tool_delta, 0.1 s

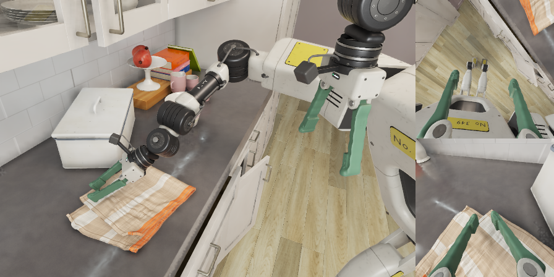R -294 595 606, -78 59 -19, -23 0 97, 32. L 240 286 434, 4 100 1, -24 -1 97, 124. Camera 643, 3 55 84, 100 -6 0

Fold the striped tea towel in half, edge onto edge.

R487506513500500500500 L500500500
